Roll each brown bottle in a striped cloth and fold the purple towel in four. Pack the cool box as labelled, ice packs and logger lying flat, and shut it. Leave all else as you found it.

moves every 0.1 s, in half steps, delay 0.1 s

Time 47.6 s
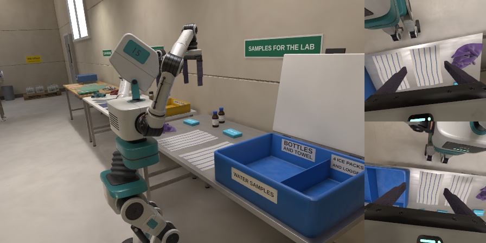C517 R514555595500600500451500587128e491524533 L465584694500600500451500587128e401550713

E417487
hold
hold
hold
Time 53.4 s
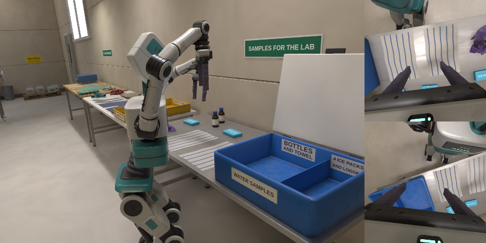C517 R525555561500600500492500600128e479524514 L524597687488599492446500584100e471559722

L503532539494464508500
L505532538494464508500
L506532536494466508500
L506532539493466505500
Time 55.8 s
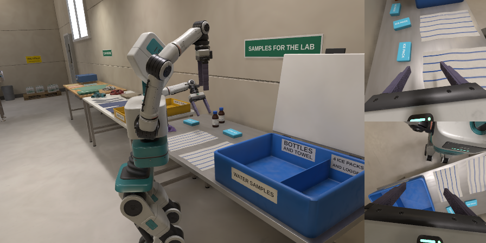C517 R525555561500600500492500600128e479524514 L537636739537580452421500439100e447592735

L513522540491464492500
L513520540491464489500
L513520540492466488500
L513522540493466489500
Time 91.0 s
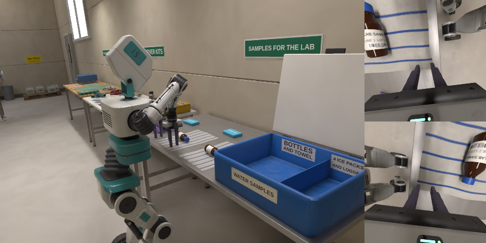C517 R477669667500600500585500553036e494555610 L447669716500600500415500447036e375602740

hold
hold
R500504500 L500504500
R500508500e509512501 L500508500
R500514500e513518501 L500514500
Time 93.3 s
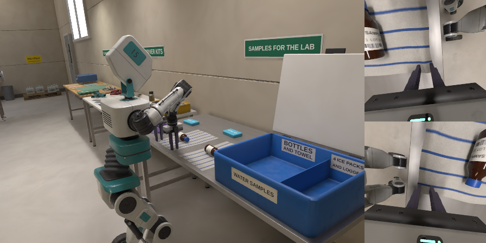C517 R478675667500600500585500553028e500563611 L447675717500600500415500447031e376604740

R507504504 L507504504500500500497
R507502504498500499497 L507504504
R507502504 L507504504500500500497
R505504503500500500497 L504504505
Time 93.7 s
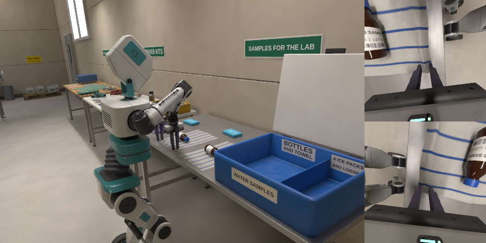C517 R479675668500600500585500553023e500564611 L449675717500600500415500447025e377604740

R503504502 L504504505500500500497
R503502502500500500497
L502504501500500500497
R502504501500500500497
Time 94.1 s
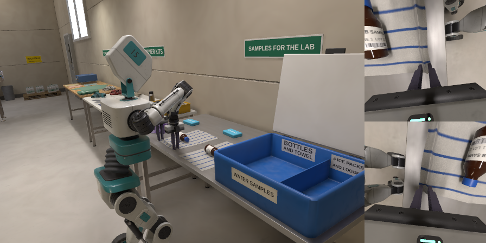C517 R480675669500600500585500553018e500564611 L450675718500600500415500447019e378604740

L500504500500500500497
R501502498500500500497
L500504500500500500497
R500504500500500500495 L500504500500500500494
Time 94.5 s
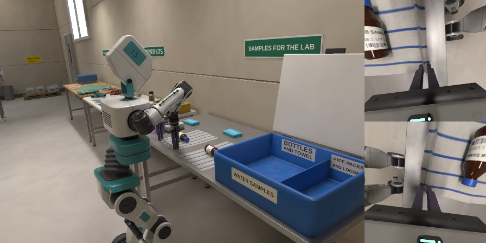C517 R480675669500600500585500553012e500564611 L450675718500600500415500447013e378604740

hold
R500502500500500500497 L499504502500500500497
hold
hold
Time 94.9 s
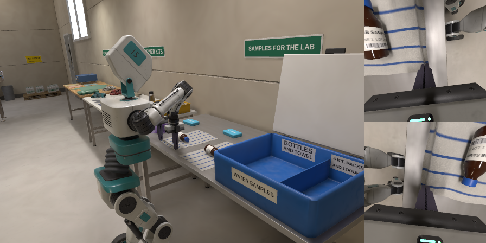C517 R480675669500600500585500553002e500564610 L450675718501600500415500447003e378604740

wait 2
R503494499 L501494503
R506484501 L502484504
R507470504 L505470503
R508462505 L508462505
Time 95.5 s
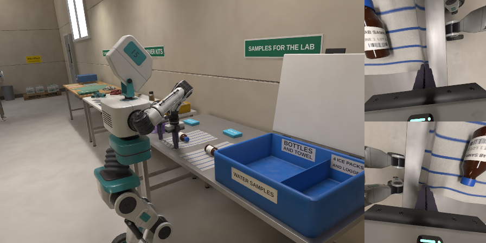C517 R481673669500600500585500553002e501564610 L450673718501600500415500447003e378604740

R510458506499500497500 L510458506
R512460507 L511460505
R514460508 L514460508501500498500
R515462510 L517462511
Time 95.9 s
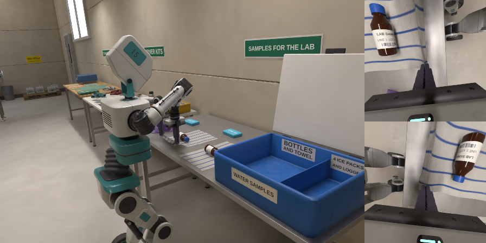C517 R483665671501600500585499553002e501560607 L452665719501600500415500447003e380602741

R519464512501500498500 L519462512501500498500
R522466514 L520466513e518486502
R525468516 L525468513e520484503
R528472515501500498500 L527472514501500498500
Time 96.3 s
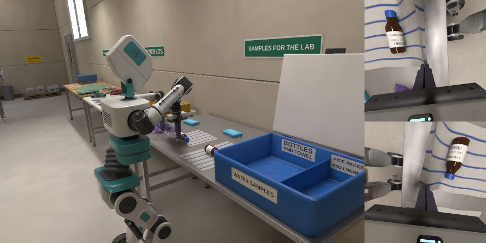C517 R487656673502600501585498553002e501558606 L456656722502600501415502447003e383599741

R528474515 L529474518
R531474519 L532474520503500499500
R532482520501500498500 L534480521503500499500
R535488519 L536486522502500497500
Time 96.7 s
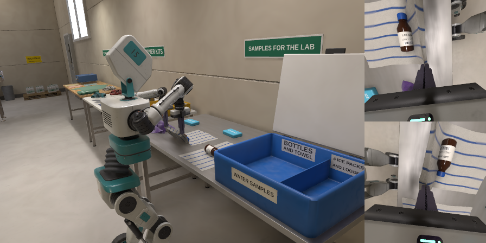C517 R493650677502600501585497553002e501558605 L463650726502600501415503447003e389597741

R536492522502500497500 L536492522
R536496522 L537496520
R538502522 L536502522503500499500
R538506522501500498500 L536506522504500498500
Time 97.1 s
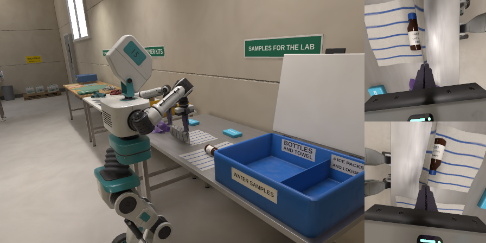C517 R501648681504600502585496553002e501561607 L471648730504600502415504447003e396597741

R537510520502500497500 L536510522502500497500
R534516521 L534516521502500497500
R531522519502500497500 L532522520502500497500
R530528516502500497500 L530528516502500497500
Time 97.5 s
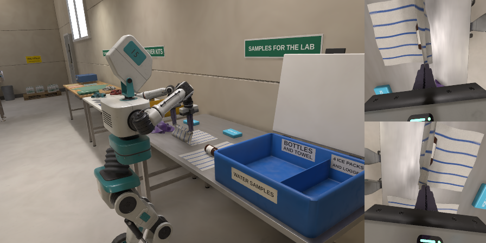C517 R510651686505600503585494553002e501568612 L479651735505600503415506447003e403598739

R524532515502500497500 L523532512502500497500
R519538512502500497500 L517536511502500497500
R514540508502500497500 L514540508502500497500
R510540506502500497500e508530503 L510540506502500497500
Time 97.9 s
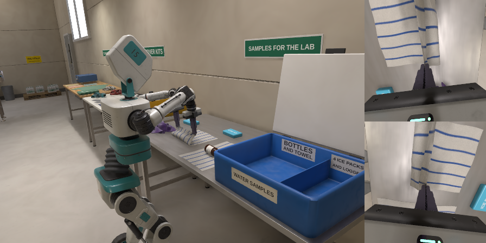C517 R515658689507600504585492553002e502573614 L484657738507600504416508447003e405600739

R508534505e506526501 L508534505
R505524503501500498500 L507526504501500498500
R503514502501500498500 L503516502501500498500
R502508501 L500508500
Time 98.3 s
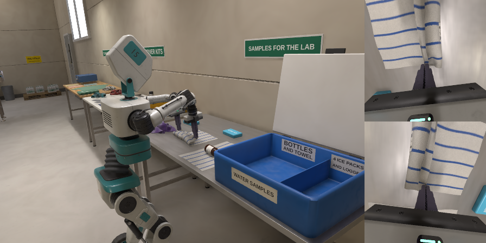C517 R516665690508600505584490553002e502578615 L486665739508600505416510447003e405603738

R500504500
hold
hold
hold
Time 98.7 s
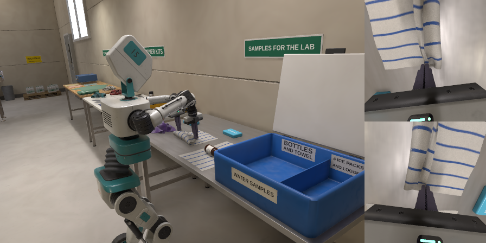C517 R516666690509599505584490553002e503578615 L486666739509599505416510447003e405604738

R508506505501500498500 L507508507501500498500
R515512510502500497500 L515514510502500497500
R515514510502500497500 L515514510503500495500
R512510507502500497500 L512510507
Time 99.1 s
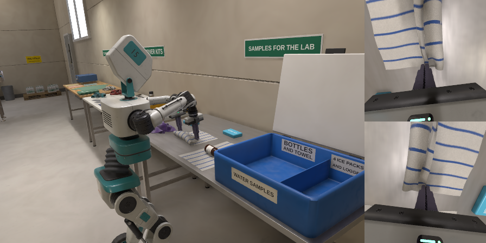C517 R518668691510599506584488552002e502580615 L488668740510599506416512447003e406604738

R507508504e503512499 L507506504
R503504502501500498500e507512497 L503504502
L502502501
R500500500
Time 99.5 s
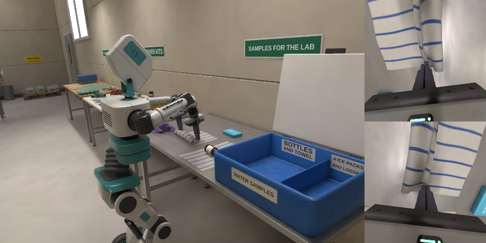C517 R520669692512599507584486552002e503582616 L489669741512599507416513447003e406605738

hold
hold
R500500500500500500534 L500500500500500500533
hold
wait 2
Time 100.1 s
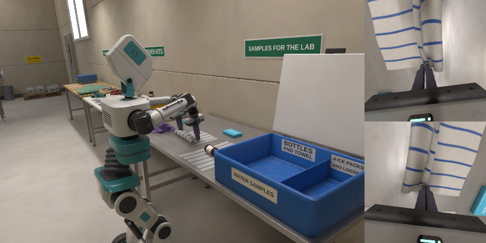C517 R520669692512599507584486552002e503582615 L489669741512599507416513447017e406605738

hold
hold
hold
hold
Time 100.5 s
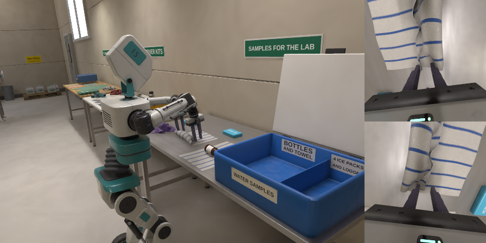C517 R520669692512599507584486552036e503582615 L489669741512599507416514447036e406605738

R500498500 L500498500
R499488497 L500488500
R500476496 L499474497
R501462494499500502500 L499460494499500502500
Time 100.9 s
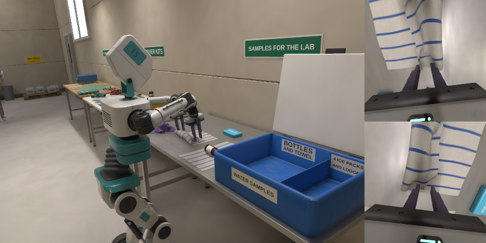C517 R520667692512599507584486552036e503582615 L489667741511599507416513447036e406604738

R500452493498500503500 L499450494
R501446491 L500448493499500502500
R501446491499500502500 L499448494498500503500
R500456493498500503500 L499456494
